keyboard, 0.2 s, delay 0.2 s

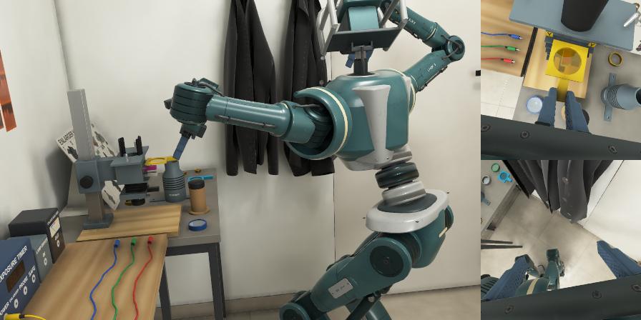R 395 140 1630, -33 91 27, 64 1 77, 110. L -213 346 1335, -50 87 -3, -7 0 100, 15. Base. Camera 562, -2 27 96, 100 7 0

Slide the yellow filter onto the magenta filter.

L> a8 f1 s1 x8
